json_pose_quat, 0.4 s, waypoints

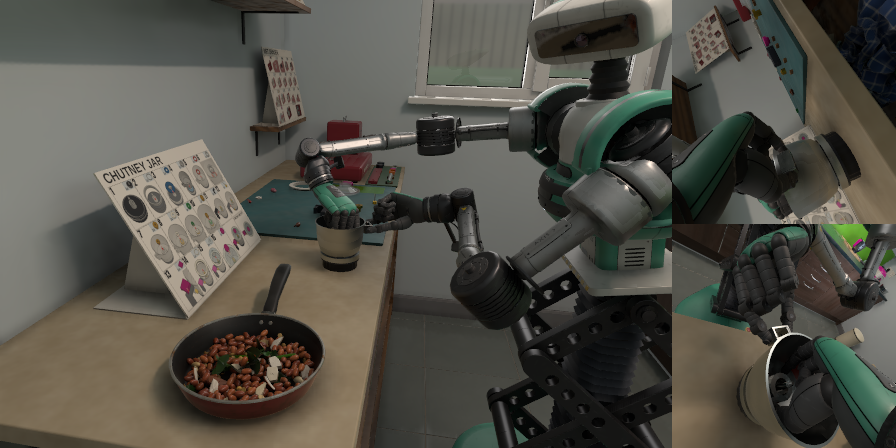R 547 -74 860, 3 6 -100, -88 48 0, 26, tips 15 18 124, 15 75 125, 7 44 67, -10 42 59, -22 40 54. L 483 -99 892, 87 40 -30, -42 91 0, 12, tips 14 -28 124, 15 -65 125, 7 -45 63, -10 -43 56, -22 -41 51. Base. Camera 394 934 1244, 15 -94 -32, -99 -17 3
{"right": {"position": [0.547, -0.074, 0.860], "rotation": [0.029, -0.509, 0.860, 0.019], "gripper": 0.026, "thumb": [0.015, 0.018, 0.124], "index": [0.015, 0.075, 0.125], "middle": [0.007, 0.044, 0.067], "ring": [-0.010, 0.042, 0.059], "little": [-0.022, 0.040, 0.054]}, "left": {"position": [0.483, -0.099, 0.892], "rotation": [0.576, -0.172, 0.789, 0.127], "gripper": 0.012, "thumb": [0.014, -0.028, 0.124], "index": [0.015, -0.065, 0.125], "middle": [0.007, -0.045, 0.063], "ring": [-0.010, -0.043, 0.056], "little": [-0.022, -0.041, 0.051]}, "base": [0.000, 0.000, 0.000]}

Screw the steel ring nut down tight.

{"right": {"position": [0.548, -0.074, 0.860], "rotation": [0.027, -0.508, 0.860, 0.021], "gripper": 0.020, "thumb": [0.015, 0.022, 0.124], "index": [0.015, 0.071, 0.125], "middle": [0.006, 0.044, 0.074], "ring": [-0.010, 0.040, 0.066], "little": [-0.021, 0.039, 0.059]}, "left": {"rotation": [0.576, -0.175, 0.788, 0.126], "gripper": 0.000, "thumb": [0.021, -0.064, 0.108], "index": [0.022, -0.030, 0.109], "middle": [0.007, -0.044, 0.063], "ring": [-0.010, -0.042, 0.056]}, "base": [-0.001, 0.000, 0.000]}
